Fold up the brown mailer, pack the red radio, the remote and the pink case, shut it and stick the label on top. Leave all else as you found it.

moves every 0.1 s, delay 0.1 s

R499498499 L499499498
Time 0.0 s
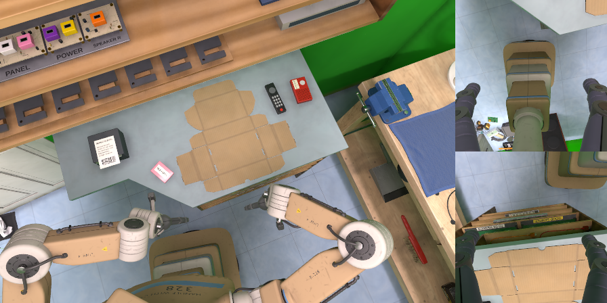C576 R536763272500600500402500482126t500426646i500574647e570660243 L450749256500600500598500518126t500575646i500426647e399663239

hold
R502498500501501500500
R506497503503502501500
R510496505505504501500e509501490
R513496507506505502500e510500487
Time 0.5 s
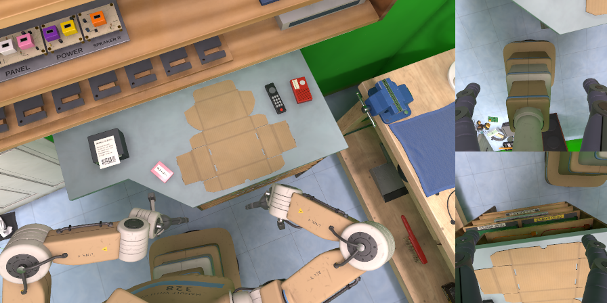C576 R537763273499600502401499483126t500426646i500574647e572661242 L450749255500600500598500518126t500575646i500426647e400663239

R516495509508507503500e514503483
R518495510509508503500e518507480
R519497510510508504500e519511478 L499499499
R520499510511509504500e521515476
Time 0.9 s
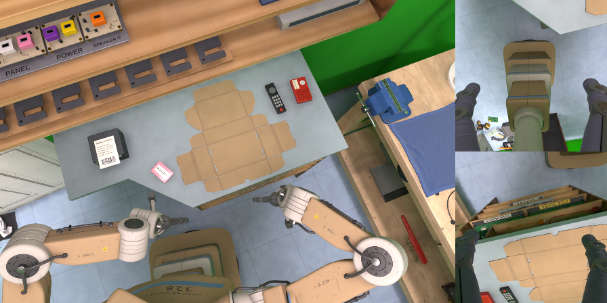C576 R545761278495599513400496493126t500426646i500574647e579662234 L450749255500600500598500518126t500575646i500426647e399663239

R518501510511509505500e521519476
R515504510511509506500e521525477
R509507510511508507500e519530481
R502510511511506507500e517534485
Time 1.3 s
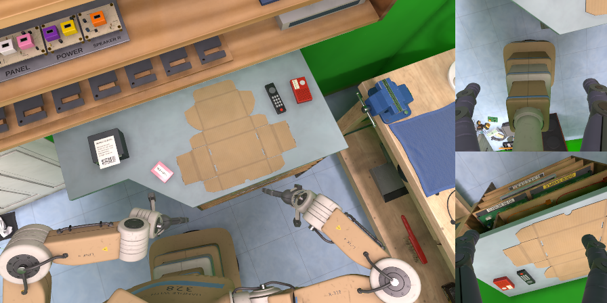C576 R553763283489595530401487505126t500426646i500574647e588671223 L450749255500600500598500518126t500575646i500426647e399663239

R495513511510504507500e515540489
R486515513509503508500e511541496
R477515515509501507500e507542503
R470513517509498506500e503541510
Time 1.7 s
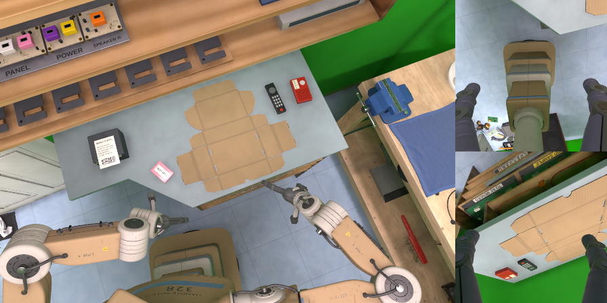C576 R551769290481587544404474509126t500426646i500574647e595687218 L450749255500600500598500518126t500575646i500426647e399663239

R463510518509496505500
R458507518509494503500e494535522
R456503517509492501500e489526527
R454499517509491499500e487518531
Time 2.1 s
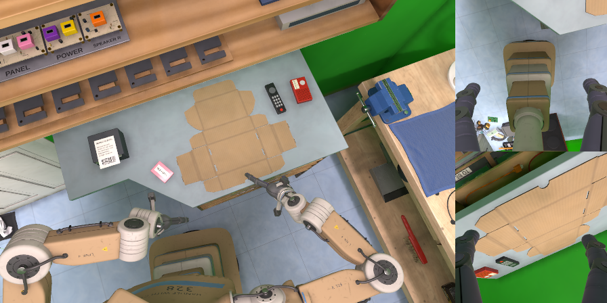C576 R535774298471579554406466500126t500426646i500574647e594704224 L450749256500600500598500518126t500575646i500426647e399663239

R454496517509490497500e484514534
R459493514509490495500e483507532
R463491513510490494500e484499530
R468489511510491493500e483494528
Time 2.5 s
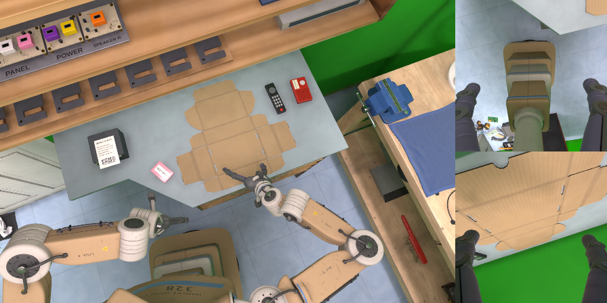C576 R515773306466573560406471481126t500426646i500574647e587710239 L450749256500600500598500518126t500575646i500426647e399663239

R474488510509492492500e484493525
R479489509509493492500e484491521
R483489508508494492500e485489519
R487489506507495493500e487488515
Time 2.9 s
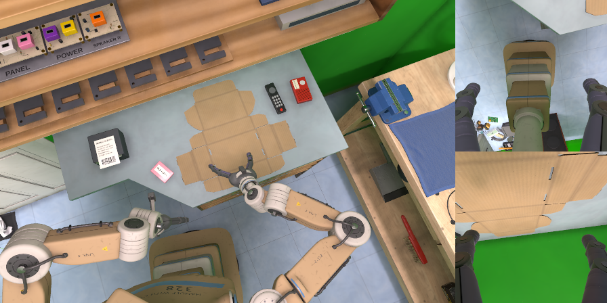C576 R504769312466568565407486466126t500426646i500574647e580707250 L450749256500600500598500518126t500575646i500426647e400663239

R491491505506496494500e490489511
R494493504505497495500e493492508
R496495502503498497500
hold
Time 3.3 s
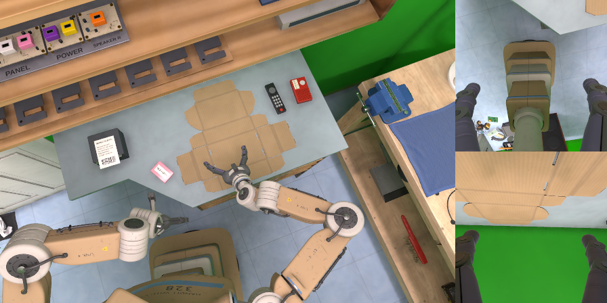C576 R500765315468565569409498459126t500426646i500574647e576702255 L450749256500600500598500518126t500575646i500426647e400663239

R498497499
hold
R499498498
hold
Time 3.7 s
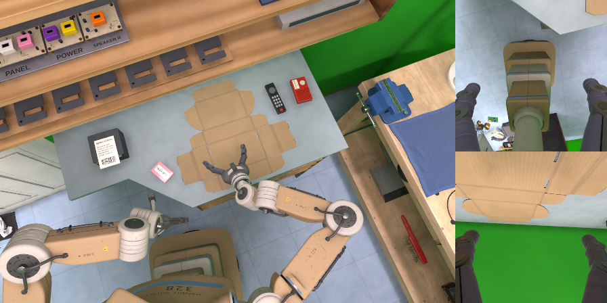C576 R499765315468564570409499459126t500426646i500574647e575702256 L450749256500600500598500518126t500575646i500426647e400663239

B500498500
B500493502
B500486504
B499478506
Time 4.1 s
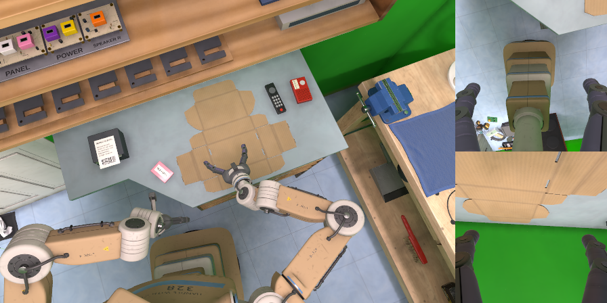C576 R500765316468564570409500458126t500426646i500574647e576702256 L451749256500600500598500518126t500575646i500426647e401663239

B499470507
B500463509
B500457511
B499452512
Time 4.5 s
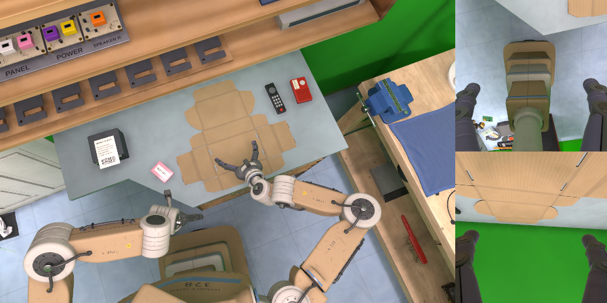C576 R512765319466564569410499456126t500426646i500574647e587702261 L464749258500600500598500521126t500575646i500426647e412663240

B499447513
B499444514
B499440515
B500438516
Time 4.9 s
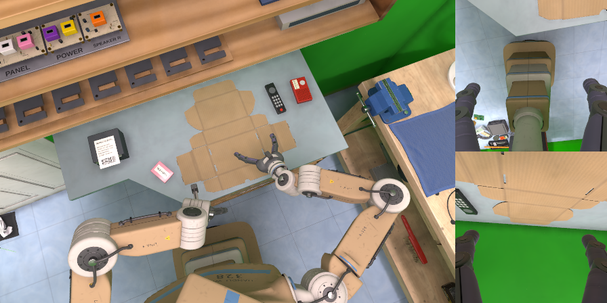C576 R529765325463564567412499452126t500426646i500574647e607702270 L484749262500600500597500525126t500575646i500426647e433663242

B500437516
B499437516
B499440515
B499442515
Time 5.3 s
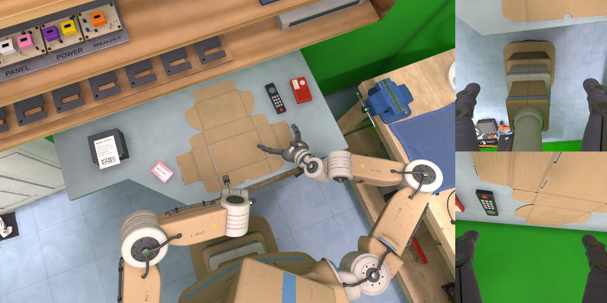C576 R550765334460564565414499448126t500426646i500574647e629702282 L508749269500600500596500530126t500575646i500426647e457663246

B499444514
B500447513
B500453512
B499458511
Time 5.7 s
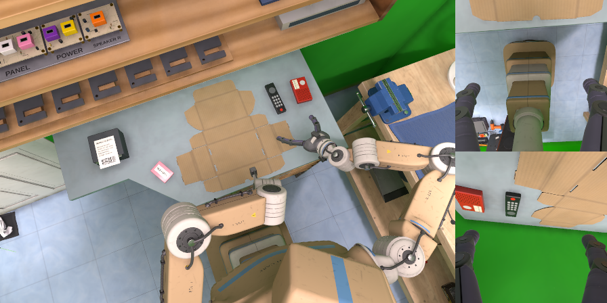C576 R567765342457564564417499445126t500426646i500574647e649702294 L528749275500600500594500534126t500575646i500426647e478663250

B499465509
B500471507
B500479505
B500487503
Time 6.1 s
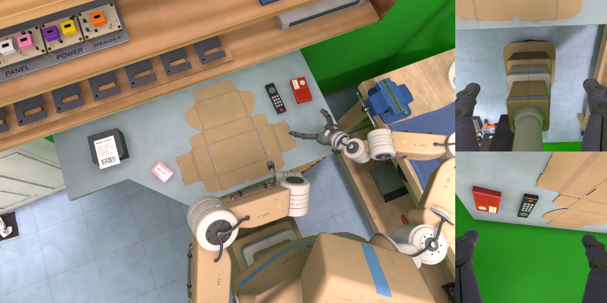C576 R577765347455564562418499442126t500426646i500574647e661702302 L540749279500600500593500536126t500575646i500426647e492663254

hold
hold
hold
hold
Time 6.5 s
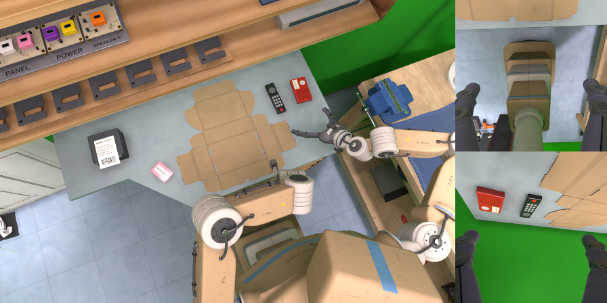C576 R578765348455564562418499442126t500426646i500574647e664702304 L541749280500600500593500536126t500575646i500426647e494663255

hold
hold
hold
hold
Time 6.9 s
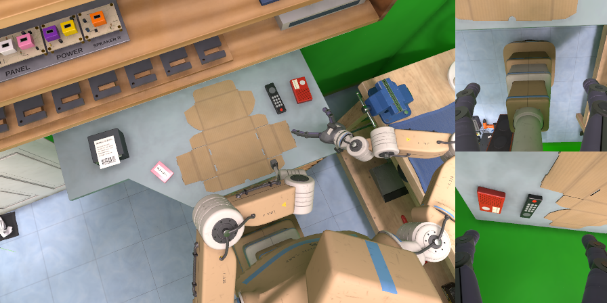C576 R579765348455564562418499442126t500426646i500574647e664702304 L542749280500600500593500536126t500575646i500426647e495663255

hold
R499502498e502514498 L500503498e501506501
R500510498e504531496 L500511498e501516503
R501519499e504541495 L499519499e500524504
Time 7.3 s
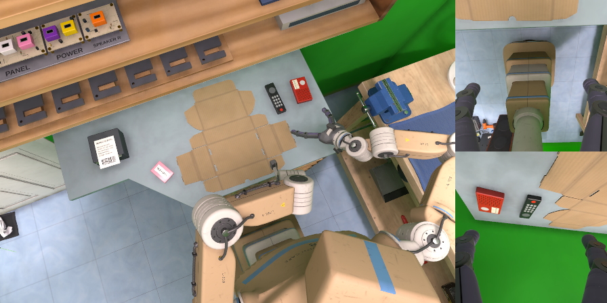C576 R578766348455564562418499442126t500426646i500574647e665704304 L541751280500600500593500536126t500575646i500426647e495664255

R500523500e503543495 L499523499e500527504
R499523499e501541496 L499523498e500527504
R499521498e501537497 L500521498e500525503
R499518498e500535497 L499520498e501524502
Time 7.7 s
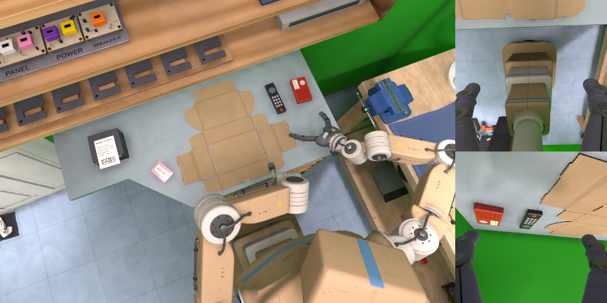C576 R579777348455564562418499442126t500426646i500574647e666722302 L541761280500600500593500536126t500575646i500426647e494675256

R499516498e499535498 L499517498e501523502
R499511499e498530499 L499511498e501519501
Re498520499 Le501510501
R499498498
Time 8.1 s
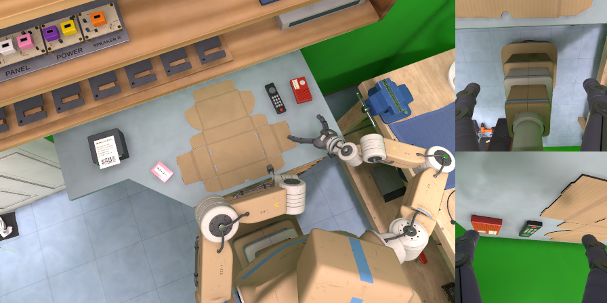C576 R579784348455564562418499442126t500426646i500574647e666737301 L541768280500600500593500536126t500575646i500426647e494685257

hold
hold
hold
Rt500508500i500492500 L494500505502491499500t500492500i500508500e494497498
Rt500512500i500488500 L487500511505481497500t500488500i500512500e485492495
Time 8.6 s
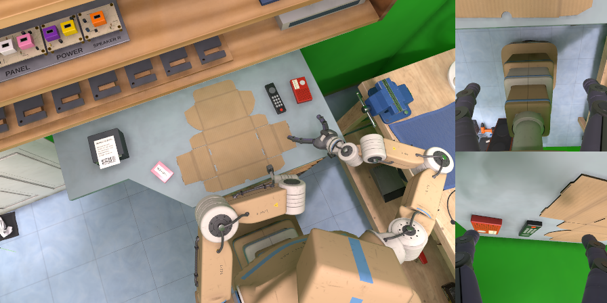C576 R579784348455564562418499442126t500426646i500574647e665738300 L541768280500600500593500536126t500575646i500426647e494685257

R494498496t500511500i500489500 L480500515507472495500t500489500i500511500e475495496
R488497494t500509499i500490499 L476500518507466492500t500491500i500511500e469502498
R483496492t500506500i500489500 L475500520506465491500t500493500i500511500e467508499
R481497491t500505500i500491500 L475500520506465490500t500495500i500511500
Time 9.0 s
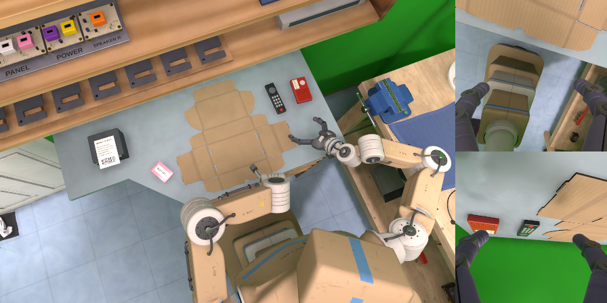C576 R576783347455564562418499442105t500439646i500560647e663739302 L534768287506599510571489569105t500561646i500439647e483683255

R480497490t500506500i500495500 L476500520506465489500t500495500i500511500
R479497489t500501500i500499500 L476500520506465488500t500494500i500504500
R478496489t500504501i500487500 L475500520505465487500t500493500i500504500
R479496490t500501500i500499500e471495512 L475500520504466486500t500492500i500503500
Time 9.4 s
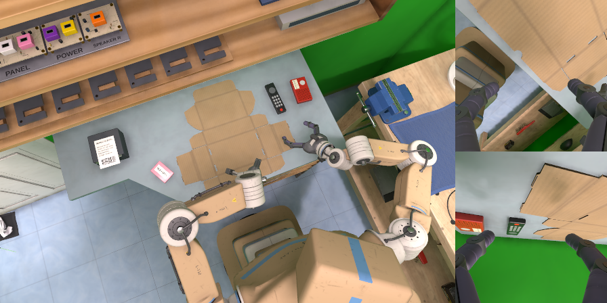C576 R568783343455564562418499442090t500446646i500552647e653740307 L523769297514596523523474594086t500554646i500452647e469689254

R479496490i500498500e471489513 L476501520503467484500t500497500i500512499
R479497489t500502499i500505499e470486512 L476501521502467482500i500502500
R479497490i500503500e471486510 L476500520502467482500t500499500
R479496490e469484508 L476500520501468481500
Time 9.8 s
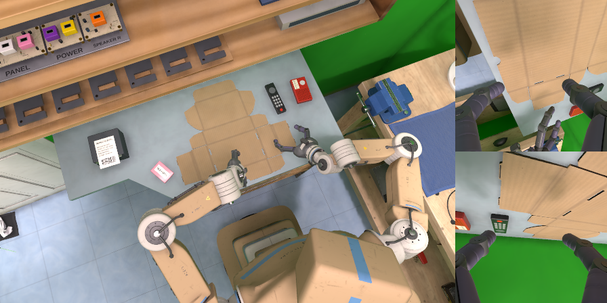C576 R558782339455564562418499442085t500447646i500549647e640736313 L513769307521591536468472590073t500548646i500459646e455697250

R480496489e470485507 L476500520501469480500
R480496489e469484504 L475501521500469478500
R479496489e468484502 L476500521500470477500
R479497489e469482501 L476500521499471476500
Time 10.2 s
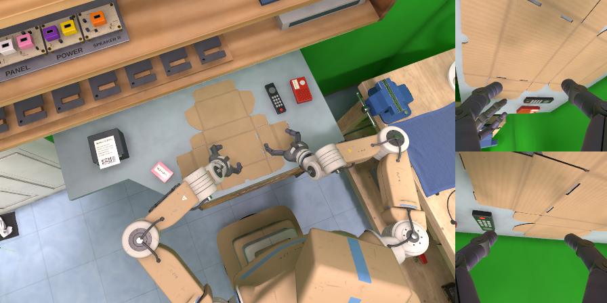C576 R549781336455564562418499442086t500449646i500551647e627729316 L502770317527583548423489563075t500547646i500455647e445706245

R480497489e471482500 L477501521499472476500
R481497490e472484497 L477501520498473475500
R481497490e473485495 L477500521498474473500
R481498489e474485495 L477500521497475473500
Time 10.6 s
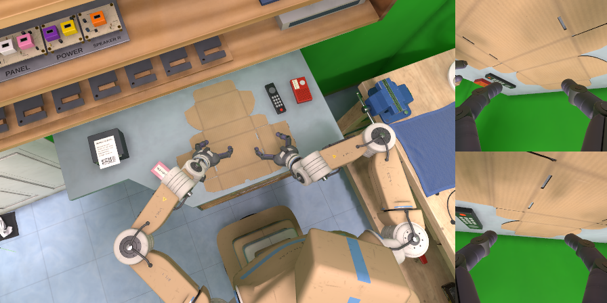C576 R540780332455564562418499442086t500449646i500551647e613721315 L491770327533573559406523524075t500547646i500455647e438716240

R480500489e474486493 L477500521497476472500
R481503490e475491493 L477501521496477471500
R483506491e478494493 L478502521496479471500
R485509491e480496493 L478503521496480471500
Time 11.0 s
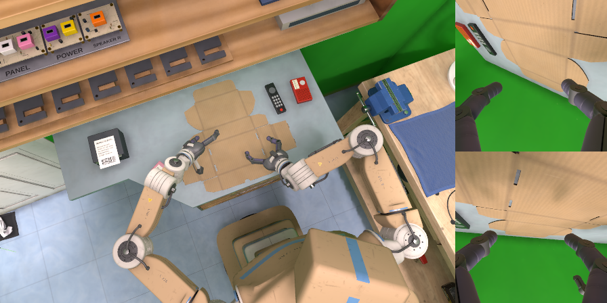C576 R531781328456564563418500442086t500449646i500551647e601715312 L481771337539561569422562488075t500547646i500455647e436726237

R487513492e482498494 L480508519496482473500
R491517494 L483516516496486478500
R495517496500500500500 L489519512498493487500
R498515497 L494520507
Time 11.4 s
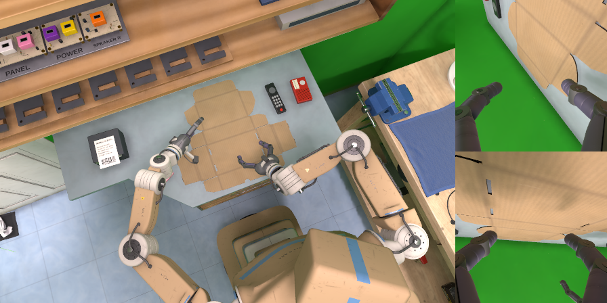C576 R524787325456564563418500442086t500449646i500551647e593715309 L471775346542550576459585467075t500547646i500455647e438734237

R500511498 L498517503501499500500
R501509498 L500513500
R501504498 L501506499
hold
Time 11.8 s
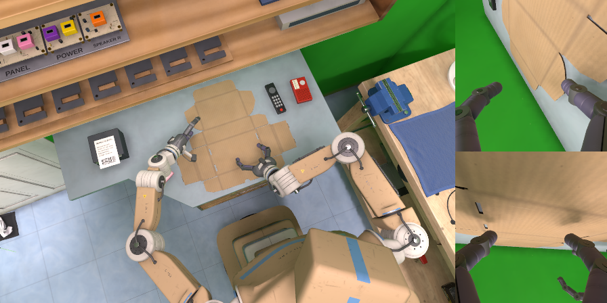C576 R524793325456564563418500442086t500449646i500551647e592720309 L469783349543548577463587466075t500547646i500455647e441739239

hold
hold
L501499499
hold
R502498499
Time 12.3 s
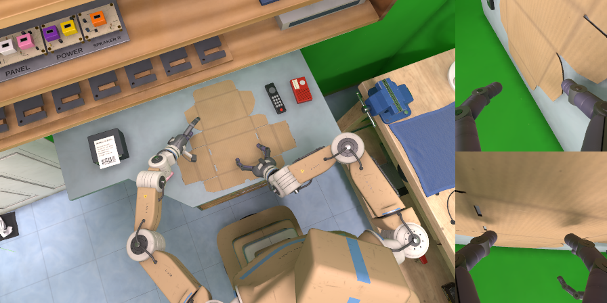C576 R523794325456564563418500442086t500449646i500551647e592720309 L469784349542548577463586466075t500547646i500455647e441739239

R503497498
hold
hold
hold
R501504499
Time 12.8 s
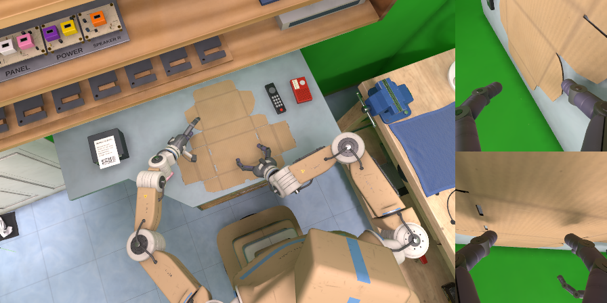C576 R524793324456564563418500442086t500449646i500551647e592720309 L469784349542548577463586466075t500547646i500455647e441739239

R502511499
R502514498
R502514498
R502514498
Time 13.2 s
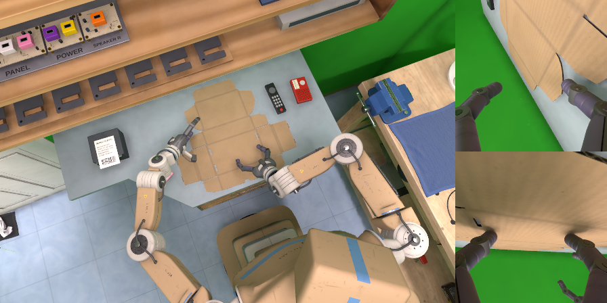C576 R524797324455564563418500442086t500448646i500551647e592722309 L469784349542548577463586466075t500547646i500455647e441739239

R502511499i500501500
R505509496t500501501
R509508492498499498500
R513508487 L502497499
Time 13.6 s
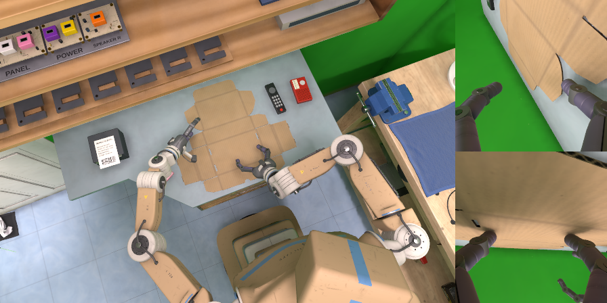C576 R524797324455562564418500443086t500448645i500551646e592723309 L469784349542548577463586466075t500547646i500455647e442739239

R517508482i500500501
R518507480498499498500
R517507480
R517507481497499498500
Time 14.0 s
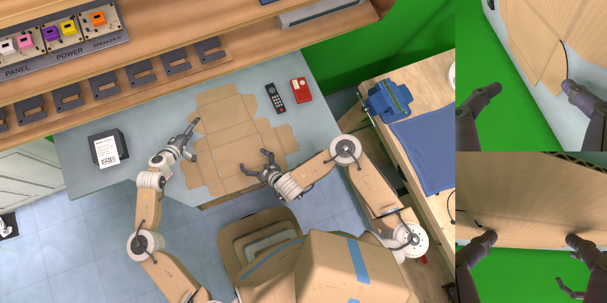C576 R528797319454562563419500441087t500449646i500552646e593725309 L469784349542548577463586466075t500547646i500455647e441739239

R517507481498499498500i500498501
R515506483498499498500
R512506487
R511506492
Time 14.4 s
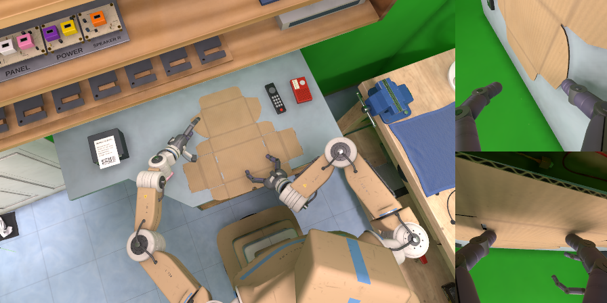C576 R533797313452563562421499439088t500447646i500552647e588723306 L469784349542548577463586466075t500547646i500455647e441739239

Rt500505500i500495500
Rt500509500i500489500
Rt500513500i500482499
Rt500512500i500483500
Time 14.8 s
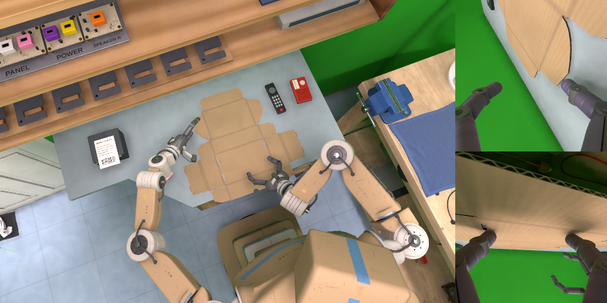C576 R534797312452563561421500439088t500448646i500552647e585720305 L469784349542548577463586466075t500547646i500455647e441739239

R507506495499500498500t500511500i500485500
R508506492t500507500i500493500
R508506490499499498500t500504500i500498500
R508505489t500501500i500501500
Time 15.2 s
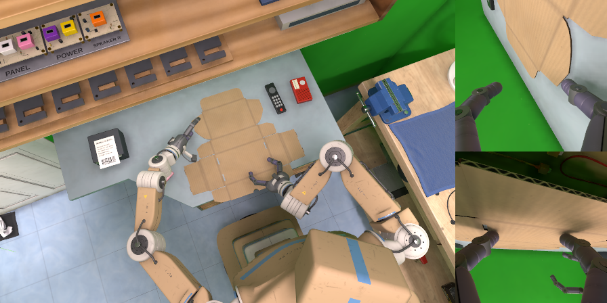C576 R535797311452563561421500439076t500452646i500544646e582718303 L469784349542548577463586466075t500547646i500455647e441739239

R508505491499499498500t500500501i500504501
R507505494t500499501i500505501
Ri500506501
Rt500498500
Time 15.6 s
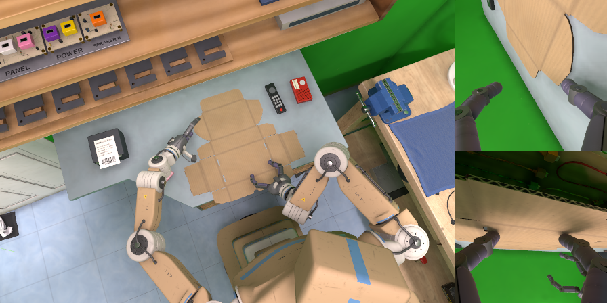C576 R536797308451563561422500438076t500452646i500544646e578715300 L469784349542548577463586466075t500547646i500455647e441739239

Ri500505500
R505500498e502494499 L501499500
R505494498e498483496 L501500501500501500500
R502490495496502498500t500498500i500505500e499476496 L501501501
